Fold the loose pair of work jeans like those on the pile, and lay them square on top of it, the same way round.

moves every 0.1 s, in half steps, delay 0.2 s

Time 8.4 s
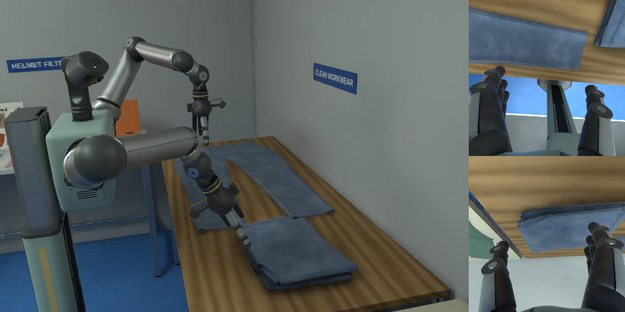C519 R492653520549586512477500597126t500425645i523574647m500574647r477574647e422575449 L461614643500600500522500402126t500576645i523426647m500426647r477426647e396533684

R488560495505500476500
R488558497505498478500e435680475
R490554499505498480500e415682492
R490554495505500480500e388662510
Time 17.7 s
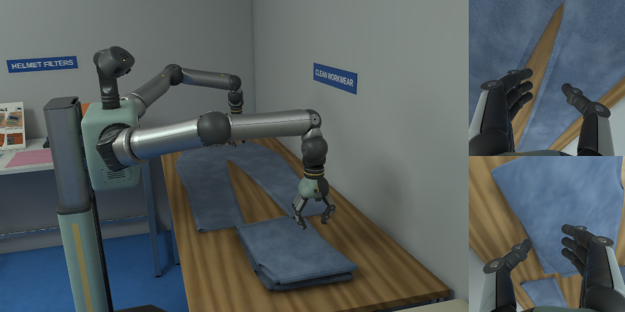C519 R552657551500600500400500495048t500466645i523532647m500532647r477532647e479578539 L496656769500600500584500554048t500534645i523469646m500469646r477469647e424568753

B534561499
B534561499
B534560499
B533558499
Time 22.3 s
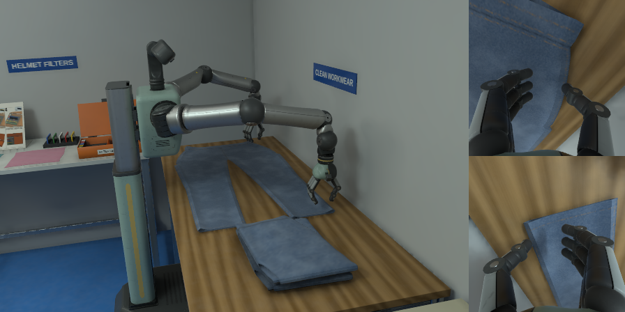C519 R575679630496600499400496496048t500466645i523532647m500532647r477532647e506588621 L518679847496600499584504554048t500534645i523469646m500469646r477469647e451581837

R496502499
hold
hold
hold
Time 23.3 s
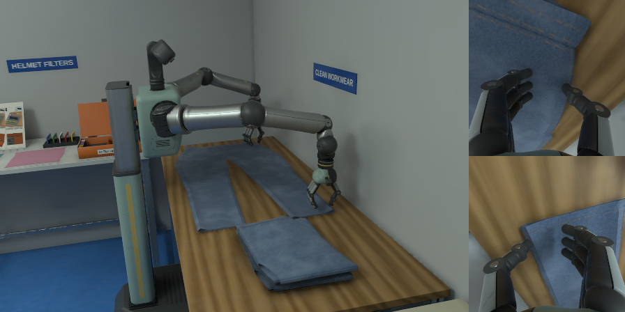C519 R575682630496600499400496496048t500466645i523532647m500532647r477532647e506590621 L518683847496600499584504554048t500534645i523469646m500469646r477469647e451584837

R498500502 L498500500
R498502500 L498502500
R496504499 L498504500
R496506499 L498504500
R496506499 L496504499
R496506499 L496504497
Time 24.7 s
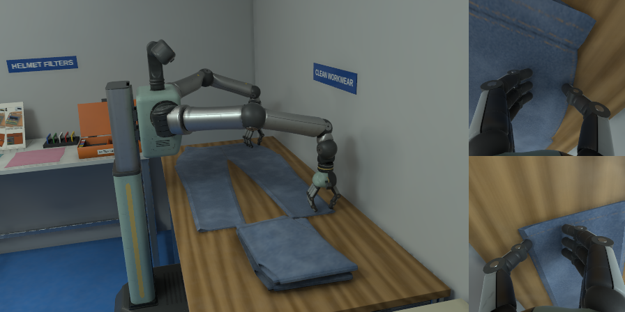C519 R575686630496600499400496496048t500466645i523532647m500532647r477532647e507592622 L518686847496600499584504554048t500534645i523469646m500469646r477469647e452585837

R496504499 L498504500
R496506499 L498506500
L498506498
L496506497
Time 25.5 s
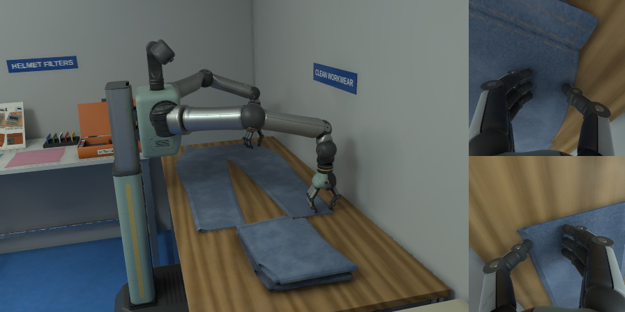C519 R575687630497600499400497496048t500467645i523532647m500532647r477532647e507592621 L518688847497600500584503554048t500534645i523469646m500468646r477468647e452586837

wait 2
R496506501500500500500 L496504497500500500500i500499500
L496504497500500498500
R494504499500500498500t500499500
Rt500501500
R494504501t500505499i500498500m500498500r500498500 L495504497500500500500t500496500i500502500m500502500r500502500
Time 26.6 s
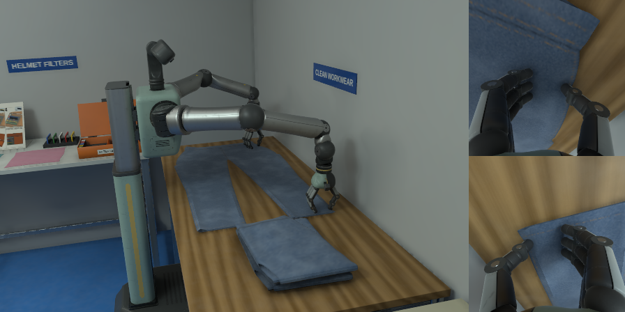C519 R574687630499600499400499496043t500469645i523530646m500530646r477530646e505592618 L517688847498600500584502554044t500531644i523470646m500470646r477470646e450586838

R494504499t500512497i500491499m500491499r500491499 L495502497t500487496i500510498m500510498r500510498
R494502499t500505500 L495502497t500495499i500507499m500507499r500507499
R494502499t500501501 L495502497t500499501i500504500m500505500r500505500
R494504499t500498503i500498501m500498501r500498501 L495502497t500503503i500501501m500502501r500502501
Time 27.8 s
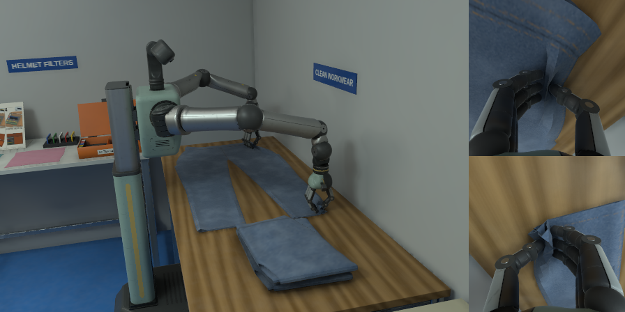C519 R571688630498600499400498496010t500487643i523514645m500515645r477515645e504591615 L515688845498600500584502554009t500513642i523486645m500486645r477486645e448586840

Rt500512495i500494499m500494499r500494499 L493504496t500489495i500506498m500507498r500506498
R492506498 L493502496t500491497r500505499
R492506498t500512494i500494498m500493498r500494498 L493502496t500489496i500505499m500507499r500506499
R490504498t500513494m500492498r500494498 L493504496t500489495i500504499m500507498
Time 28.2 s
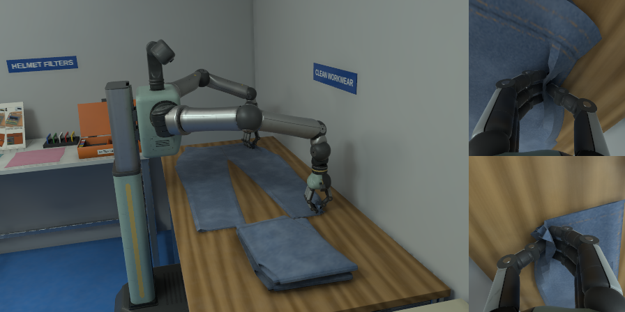C519 R570688630498600499400498496003t500492641i523511644m500512644r477511644e503591614 L514688845498600500584502554001t500508640i523491644m500489644r477490644e447586840

R490506498i500495499m500491498 L491504496t500488495i500505499m500509498r500505499
R492506498i500496499 L491504496t500488494r500505498
R492506498t500513494i500496499r500496499 Lr500505498
Rt500514493i500496498m500490497 L494506499t500487494i500504499m500510497
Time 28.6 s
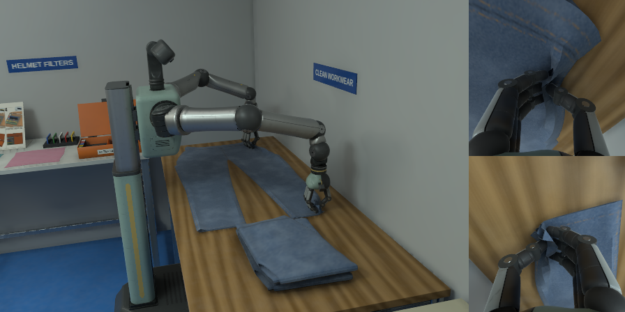C519 R569688630499600499400499496002t500493641i523507644m500512645r477507643e503591612 L513688844498600500584501554000t500507641i523494643m500489645r477493644e446586841

R494506499r500496499 Lr500505499
Ri500495498 L494504499
Li500504498
L494506499t500486493m500511496r500505498
Ri500496499 Li500504498
Rr500496499 Lr500505498
Li500504499
hold
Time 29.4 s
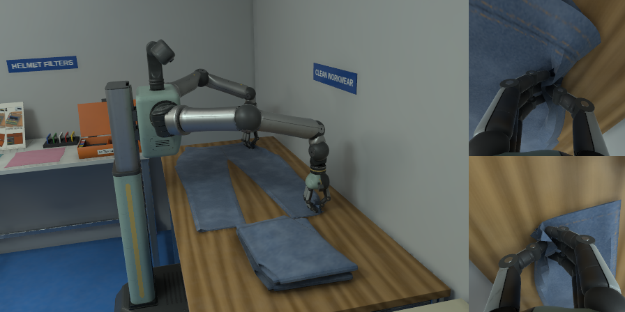C519 R569688630499600499400499496002t500493642i523506644m500512645r477506644e502591612 L513688844498600500584501554000t500506642i523496644m500488646r477495644e446586841

Rt500515493m500489497
R495500497500498500500 L494502499498500500500r500505498
R493492496 L492496498498502498500m500512496
R489480496500498498500t500515492i500495498r500495498 L488484498500504498500e484506511
R482464496501498494500t500515492m500488496 L484472499501506496500r500505498e477502514
R476454495501496494500i500495498m500487495 L482464498501506494500t500486493i500503499e477494512
R475450493501496494500t500514492 L482460496501508494500r500505498
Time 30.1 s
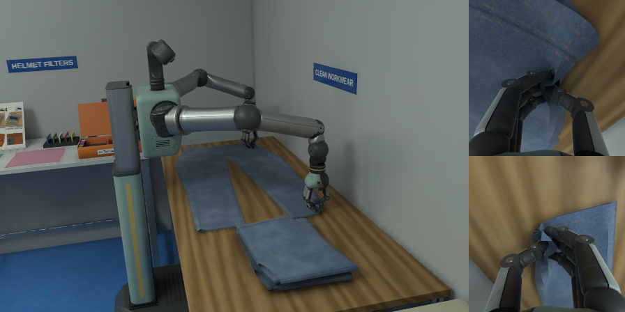C519 R568686630499600500400499494001t500494642i523505644m500513646r477506644e501590610 L512687843499600500585501553000t500506642i523497643m500488646r477495644e443586843

R475450493501496494500m500486495 L482462496501508494500m500514495
R471450490502496492500 L480464498502508492500t500486492i500502499
R467448491502494492500 L478462498502508490500r500506498
R461444490502494490500 L475462495504508491500
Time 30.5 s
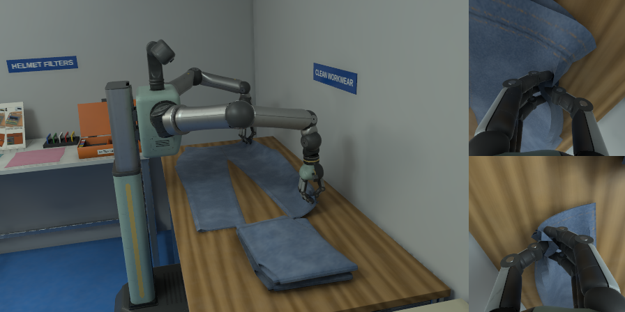C519 R563676629504600501400504492001t500495642i523504644m500513646r477506644e494585601 L509679843504600500588497548000t500505642i523499643m500487646r477496644e436584846

R458444487502496490500e453482458 L473462494504508491500
R456444487502496490500e451476461 L473462494502508490500
R451440488502494490500e447484461 L470462496502508490500t500485492e453496511
R447440487502494490500 L468464496504508491500e455498509
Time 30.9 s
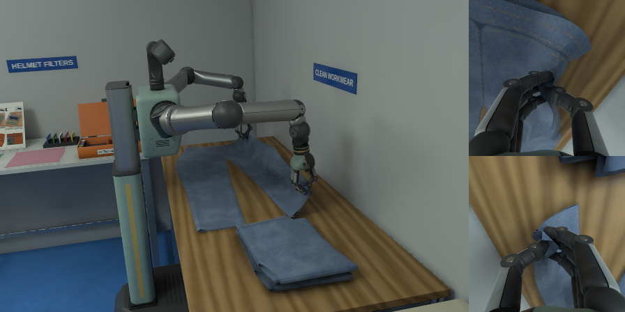C519 R556664627511599502401511488001t500495642i523504644m500513646r477506644e484581590 L504671842511599502590489542000t500505642i523500642m500487646r477496644e425583850

R452444486502496492500 L471466494504506491500m500515495
R462456488501496494500 L475472495502506492500i500502500
R475472493501498496500e476494487 L484484497
R489486496 L494494499r500507497
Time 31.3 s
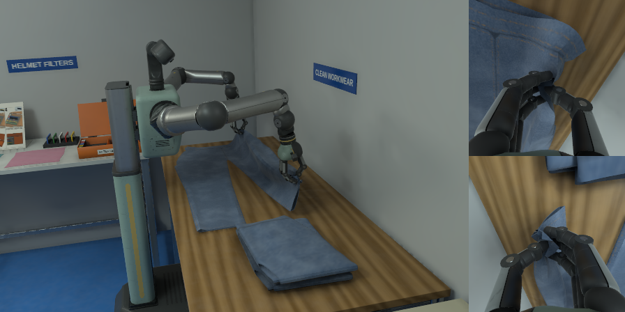C519 R545652624518598504403519484001t500495642i523504643m500513646r477506644e472580581 L498663841519598504591481536000t500505642i523500642m500487647r477496644e414584852

Li500502499m500516494
hold
Lt500485491i500502499
hold
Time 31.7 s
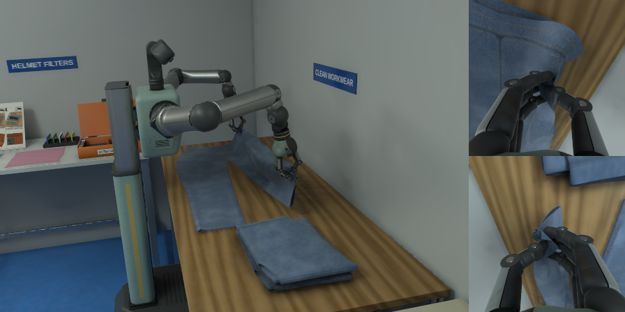C519 R542649624520598505404521484001t500495642i523504643m500513646r477506644e468580579 L496662841520598504592480535000t500505642i523501643m500487647r477496645e411585853

hold
hold
hold
hold
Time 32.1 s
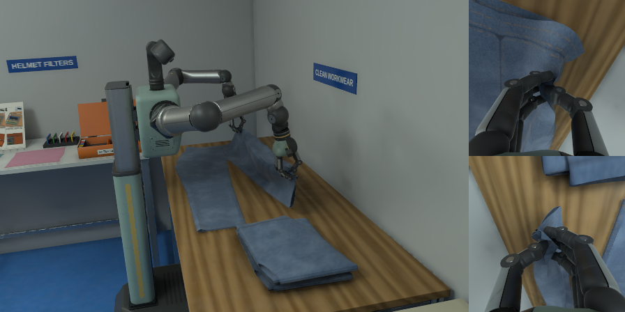C519 R542649624520598505404520484001t500495642i523504643m500513646r477506644e468580579 L496662841520598504592480535000t500505642i523501643m500487647r477496645e411585853

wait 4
B498500500
B490500500
B477500500
B463500500
B451499501
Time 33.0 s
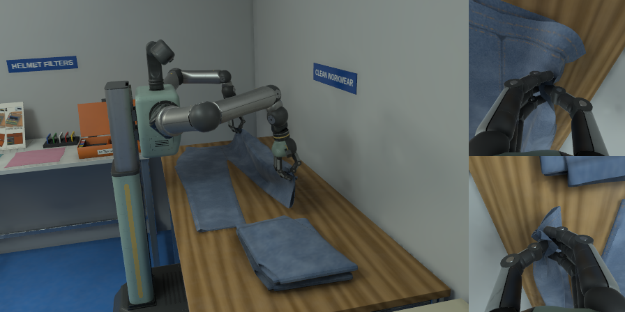C519 R541649623519598505403520483001t500495642i523504643m500513647r477506644e467580579 L495662840520598504592480535000t500505642i523501643m500487647r477496645e409585852

B444499501
B440499500
B442500500
Rr500494498 B447500500
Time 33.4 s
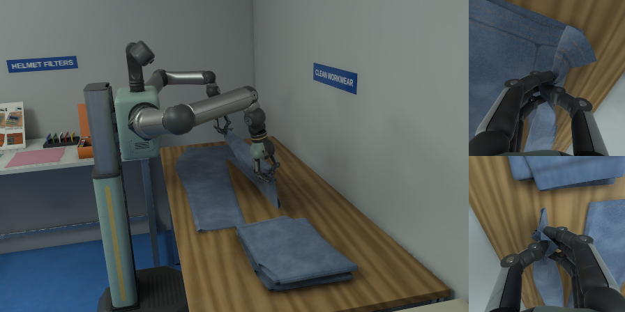C519 R518648618520598505404521483001t500495642i523504643m500513647r477506644e447580574 L472661835520598504591480535000t500505642i523501642m500487647r477496645e389585848

B456500500
B467500500
B482500500
hold
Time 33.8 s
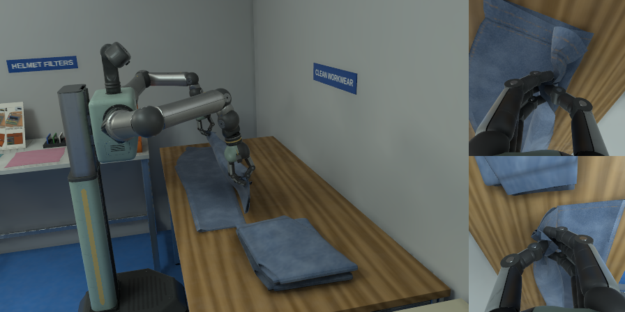C519 R496648614520598505404521483001t500495642i523504643m500513647r477505645e425580570 L450661831520598504591480535000t500505642i523501642m500487647r477496645e367584843

hold
hold
hold
hold
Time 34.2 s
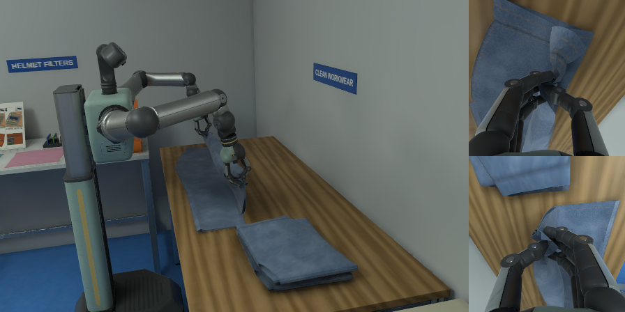C519 R495649613520598505404520483001t500495642i523504643m500513647r477505645e421580569 L449662830520598504592480535000t500505642i523501642m500487647r477496645e363584842

hold
hold
hold
hold
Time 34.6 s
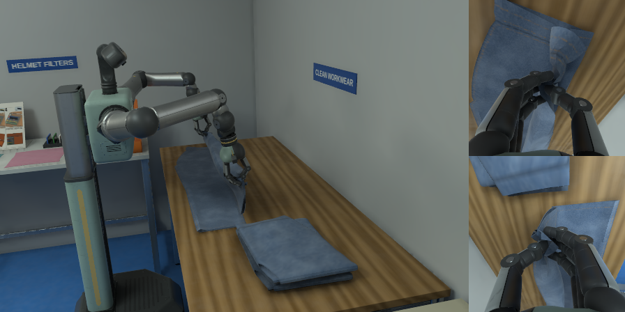C519 R494649613520598505404521483001t500495642i523504643m500513647r477505645e420580568 L448661830520598504591480535000t500505642i523501642m500487647r477496645e362585842

hold
R496498499
hold
L498498500
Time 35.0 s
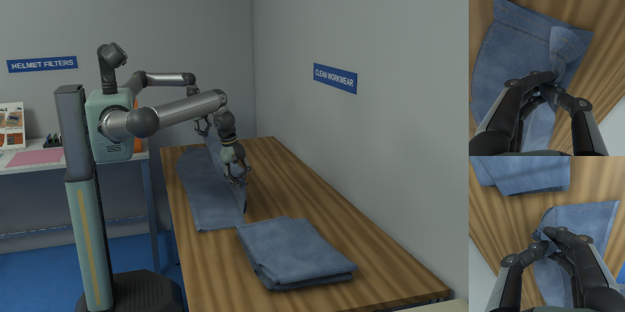C519 R494649613520598505404520483001t500495642i523504643m500513647r477505645e420580569 L448662830520598504592480535000t500505642i523501642m500487647r477496645e363585842

hold
hold
hold
hold
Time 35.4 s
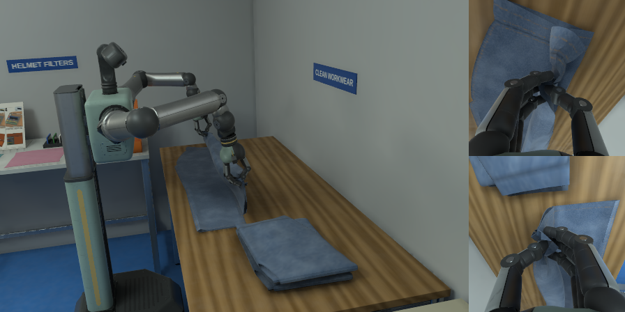C519 R494649613520598505404520483001t500495642i523504643m500513647r477505645e420580568 L448662830520598504592480535000t500505642i523501642m500487647r477496645e363585842

hold
hold
hold
hold
hold
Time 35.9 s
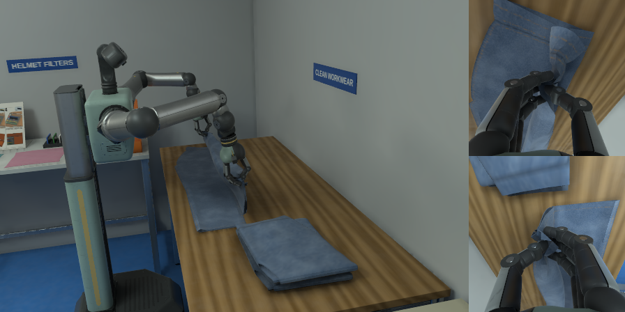C519 R494649613520598505404520483001t500495642i523504643m500513647r477505645e420580568 L448662830520598504592480535000t500505642i523501642m500487647r477496645e363585842

R498498498500500498500
R496506497501500494500 L494502499501502494500
R493516496502498488500 L488506498504504489500
R485528495502496480500 L484510497506506481500
R482536496503496474500 L480512496507508475500
R478540496504496472500 L479516494509508473500
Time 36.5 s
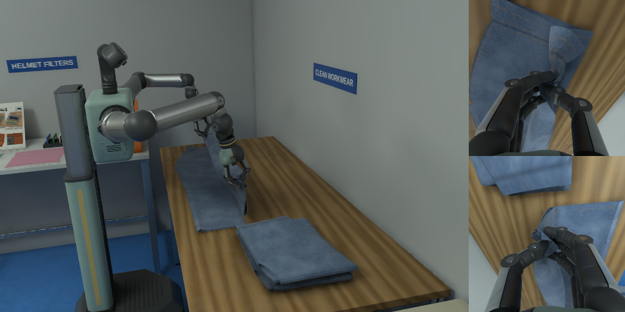C519 R494652613526596506405527482001t500495642i523504643m500513647r477505645e415586564 L447663830526597505591474533000t500505642i523501642m500487647r477496645e356589843

R478538496504496472500 L483518494509508473500
R476538495503496474500 L483518494509508473500
R475536495503498474500 L482518496509506473500
R473534494503498474500e413562486 L482518496509506475500
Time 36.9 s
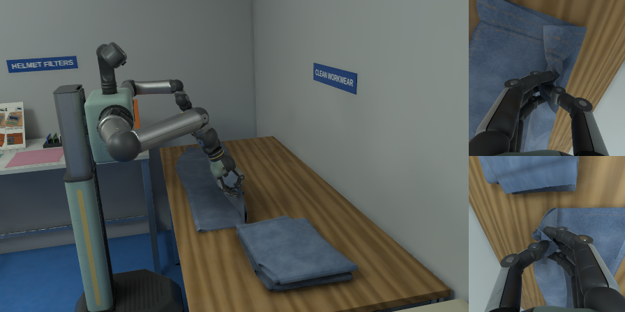C519 R490659612543590509412544481000t500495642i523504643m500513647r477505645e404598559 L444666829542590509587457526000t500505642i523501642m500487647r477496645e344598844

R471532494503496474500e404556493 L482518496511506476500
R469532494503496474500t500514492 L485520495511506476500e428542473
R467530493505498475500 L485520495509506475500e427534467
R465530493503498474500 L485520495509506475500e425520466
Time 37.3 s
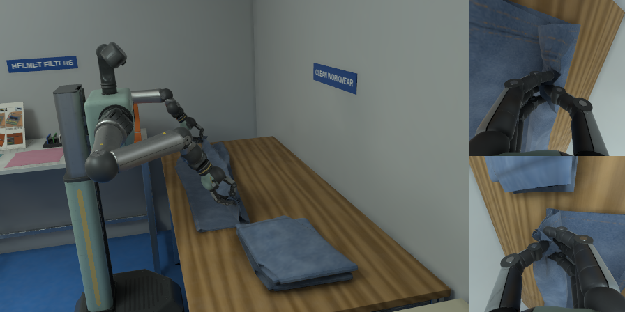C519 R485667611558580512422560480000t500495642i523504643m500513647r477504644e386612556 L441670828558580514578440517000t500505642i523501642m500487647r477496645e328610840

R463530492503498474500i500496499 L484520497509506475500e432514464
R460530494503496474500 L484520497511506476500e440510465
R460528494503496474500e383544554 L486520497511506476500e451502470
R459528492503496474500t500515492e394518552 L486522497509504475500e462496476
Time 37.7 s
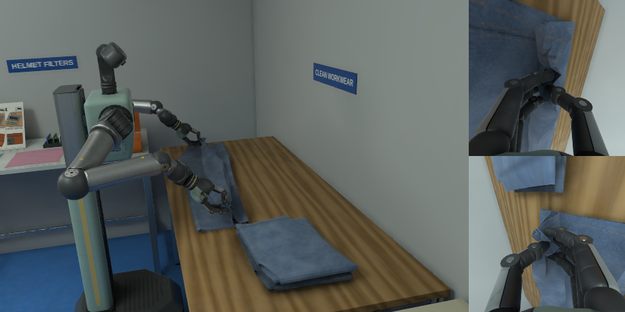C519 R478674610572568515435574481000t500495642i523503643m500513647r477504644e360627561 L438675827572568517567427509000t500505642i523501642m500487647r477497644e313615833

R457526491503498476500e404504550 L488520500509504475500e475496485
R465518491502498480500e430500541 L490516500508504479500e489496494
R475512493501498484500m500485495r500496498e455498530 L494512501507504485500e498498500
Ri500496498e477498514 L498506500t500485492
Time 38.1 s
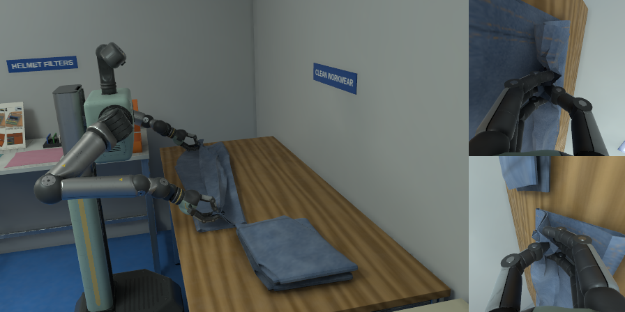C519 R469680608583553518450584482000t500495642i523503644m500513647r477503644e337633572 L435680827582553519554416500000t500504642i523501642m500487647r477498644e305615828

R496502497 L500500500503500496500
R500500498500500498500
Lm500517494
Li500502499
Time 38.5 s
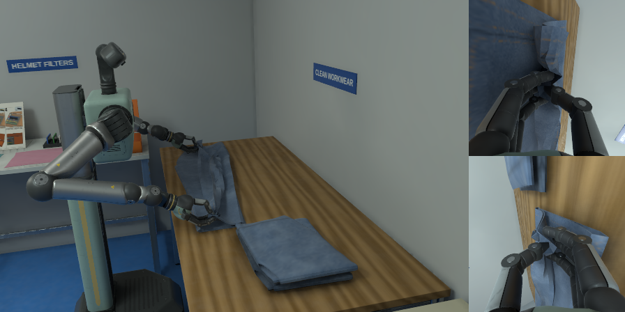C519 R466681607586547519456588481000t500496642i523502643m500513647r477503644e331632575 L434681827586547519549413496000t500504642i523502642m500487647r477499644e304615828

Lr500505498
hold
hold
R502500498 Lt500485491m500518493
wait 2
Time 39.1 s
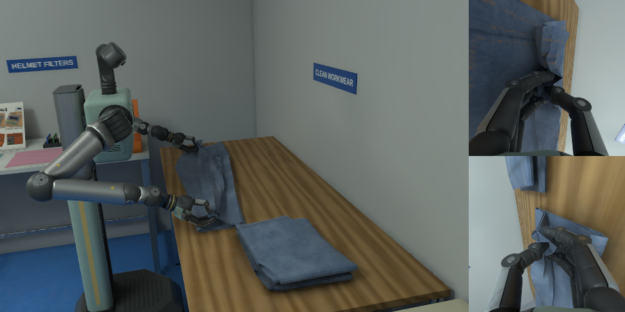C519 R466681607586546519457588482000t500495642i523502643m500513647r477503644e331633576 L434681827586547519548412496000t500503642i523502642m500487648r477499644e304615828

hold
L500498500
R498500500500500502500 L498498500
R496500499499500504500e507482487 L490498498500500502500e498486502
R496498497499500504500e510470480 L482498496499500506500e496474501
R495498497499500506500e513466478 L475496495496500507500e492468500
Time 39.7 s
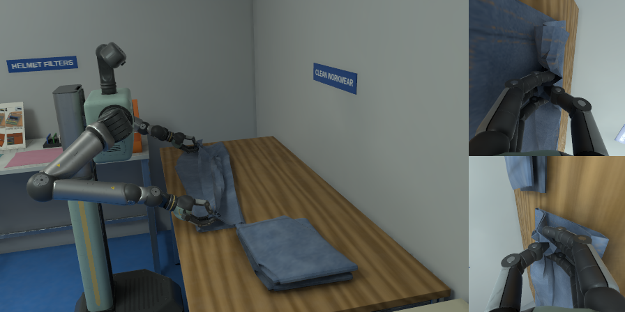C519 R466681607586547519456588481000t500495642i523502643m500513647r477503644e332631574 L434681827586547519548413496000t500503642i523502642m500487648r477499644e304614828

R492498498498500508500e513466478 L470496496496500507500e488464498
R492496498498500508500e515466478 L470496496498500508500e486466491
R494496499498500508500e517464479 L471494494498500508500
R494498499498500508500e516466481 L471494494498500508500
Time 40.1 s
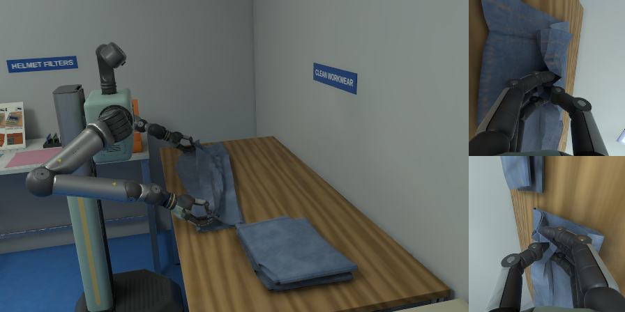C519 R465681607584551519452586481000t500496642i523502643m500513647r477503644e334626571 L429681826584551518552415498000t500503642i523502642m500487648r477499644e302608828

R495498497498502508500e516468483 L472496496499500506500
R495498497499502506500e515472487 L478498498499500506500
R496498499499500504500e510480490 L486498499
Re505490495
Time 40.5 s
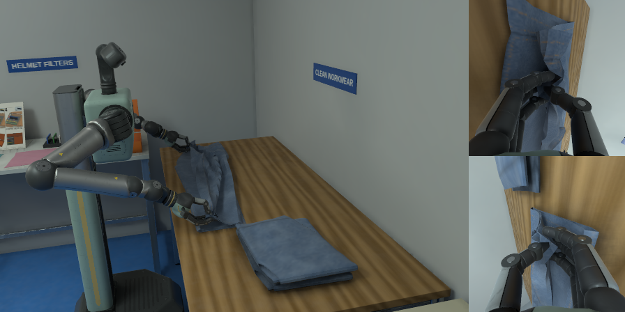C519 R464681606581557518447582480000t500495642i523502643m500513647r477503644e338617566 L423680825581556518557418499000t500503642i523502642m500487648r477499644e297603824

hold
hold
hold
hold
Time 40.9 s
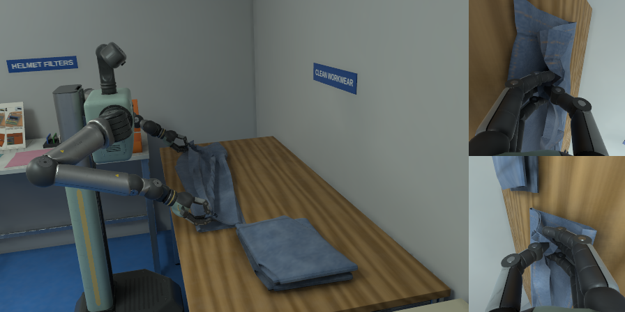C519 R463681606580558518446581479000t500495642i523502643m500513647r477503644e339615565 L422680825580557517558419499000t500503642i523502642m500487648r477499644e297603823

Rt500513493i500498499m500486495 Lt500487492i500501500m500516493r500503498
R500498500t500505498i500502501m500490497r500501501e505490495 Lt500495497i500495502m500511496r500498500
Rt500496502i500507503m500495499r500506502e506486493 Lt500505501i500489504m500505498r500492502
R500498500t500492502i500508503m500497499r500507502 Lt500509503i500488504m500503499r500491503
Rt500492502i500507502r500507502 Lt500509503r500492503
Rt500493502m500498499 Lt500508503m500502499
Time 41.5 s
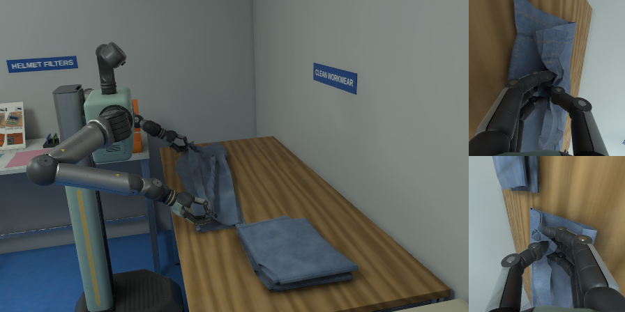C519 R464681607580558518446581479001t500494643i523506645m500513648r477506645e340614564 L422680825580557517558419499000t500506643i523496645m500488648r477495645e297603823

R498498500t500494501i500504501m500501500r500504501 Lt500506501i500496500m500498499r500496500
Rt500497500i500503500m500502500 L500498498i500496500
R500498500t500497500i500503500m500504500r500503500 Lm500497500
R500498500t500497500i500504500m500504500r500503500 L498496500t500503499i500496500m500496500r500496500
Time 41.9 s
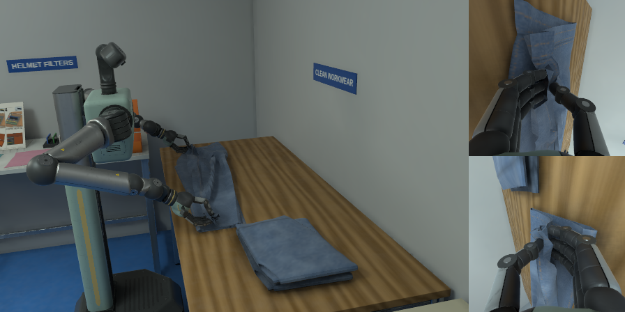C519 R463681606580558518446581479007t500487645i523511647m500511647r477512647e340614564 L421680825580557517558419499006t500513645i523490646m500490647r477489647e296603823

R500498500i500503500
Rr500502500
Lt500501500r500499500
hold
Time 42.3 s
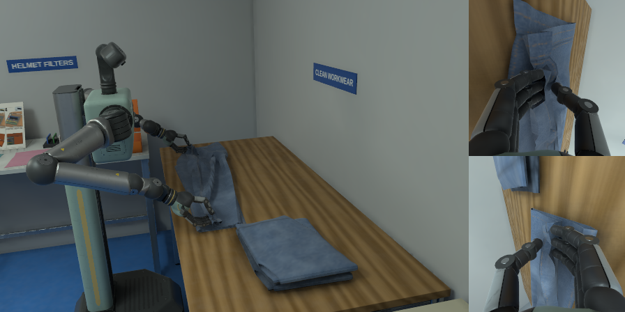C519 R463680606580558518446581479015t500483645i523516647m500515647r477515647e340614564 L421679825580557517558419499015t500517645i523485646m500485646r477484647e296603823

R500498500t500497500i500503500m500503500r500503500 Lt500503500i500497500m500497500r500497500
hold
R500498500 L500498500t500504500i500496500m500496500r500497500
R500496500t500496500i500504500m500504500r500504500 Lt500504500i500496500m500496500r500496500
Ri500503500 Lr500497500
hold
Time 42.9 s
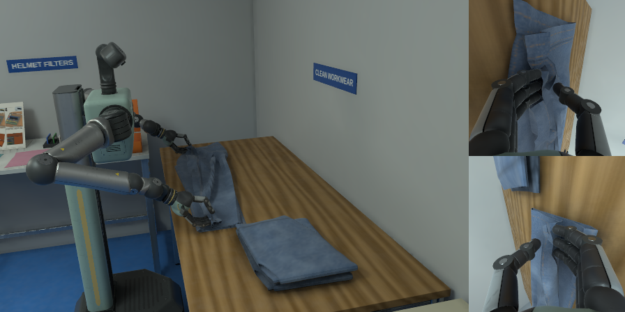C519 R463680606580558518446581479020t500480645i523518647m500518647r477518647e340613564 L421679825580557517558419499020t500520645i523482646m500482646r477482647e296603823

hold
hold
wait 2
B496500500
B483500500
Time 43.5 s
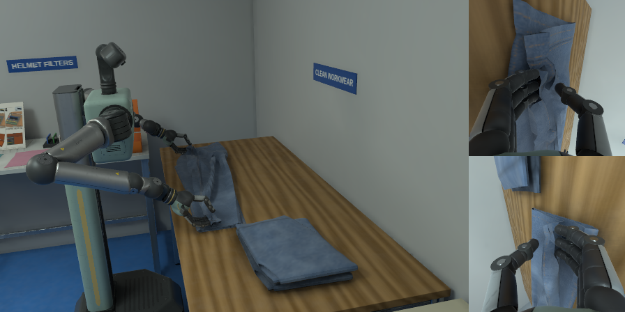C519 R463680606580558518446581479026t500477645i523521647m500521647r477521647e340613564 L421679825580557517558419499026t500523645i523479646m500479646r477479647e296603823

B467500500
B455500500
B452499500
R496498499 B457499500
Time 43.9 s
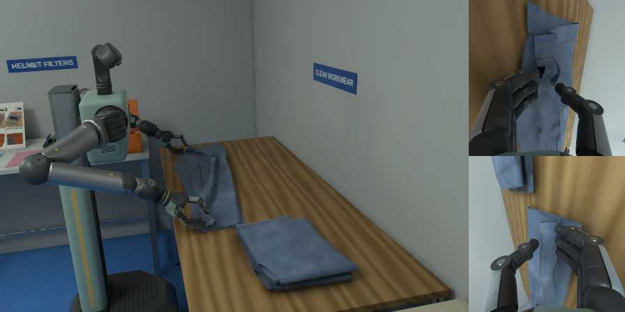C519 R455680605579558518445581479026t500477645i523521647m500521647r477521647e333613563 L413680823580558517559419499026t500523645i523479646m500479646r477479647e289603821

B471500500
B487500500
hold
hold
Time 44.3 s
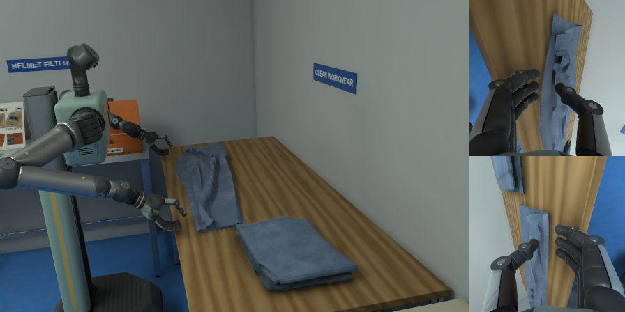C519 R437679600580557518446582480026t500477645i523521647m500521647r477521647e315613559 L395679819580557518558418499026t500523645i523479646m500479646r477479647e272603817

hold
hold
L494496499
hold
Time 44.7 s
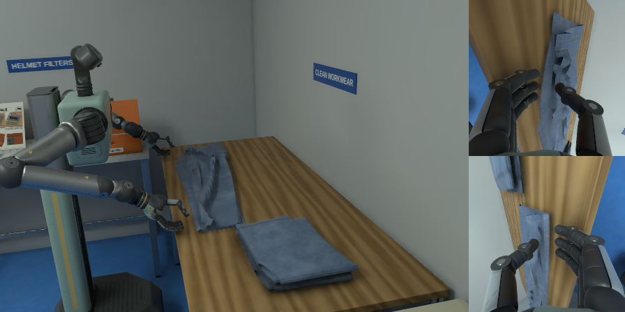C519 R439680601580558518445581479026t500477645i523521647m500521647r477521647e315613559 L397679819580557517559419499026t500523645i523479646m500479646r477479647e272603818

hold
hold
R500496500 L500496500
R500484500e500484500 L500484500e500484500
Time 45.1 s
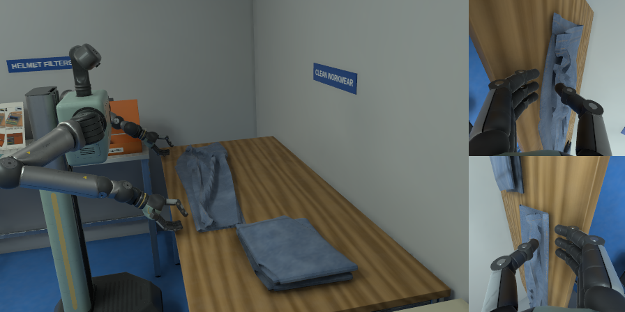C519 R439680601580558518446581479026t500477645i523521647m500521647r477521647e315613559 L397679819580557517558419499026t500523645i523479646m500479646r477479647e271603817

R500468500e500468500 L500468500e500468500
R500456500e500456500 L500456500e502454500
R500448500e500450500 L500448500e498450500
R498444500e498446500 L500442500e496448497
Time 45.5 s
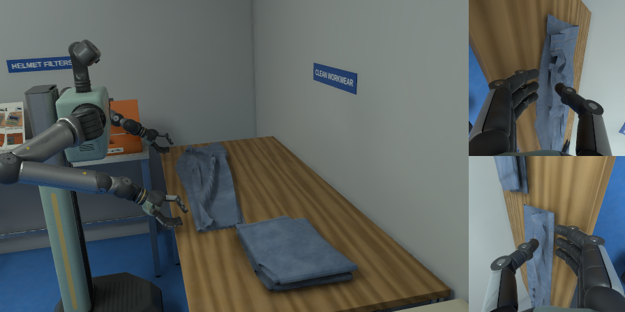C519 R439675601580558518446581479026t500477645i523521647m500521647r477521647e315610559 L397674819580557517558419499026t500523645i523479646m500479646r477479647e271599817

R498448500e498450500 L500448500e498452498
R500456500e500456500 L498456500e500456500
R500456500e500458500 L500456500e500456500
R500460500e500460500 L500460500e500460500
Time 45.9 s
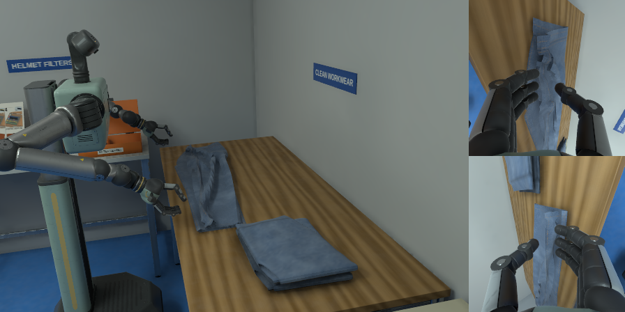C519 R439663601580558518446581479026t500477645i523521647m500521647r477521647e314599559 L397663819580557517558419499026t500523645i523479646m500479646r477479647e271589817

R500466500e502464500 L500466500e502464500
R500476500e502472500 L500476500e504470503
L500490500
hold
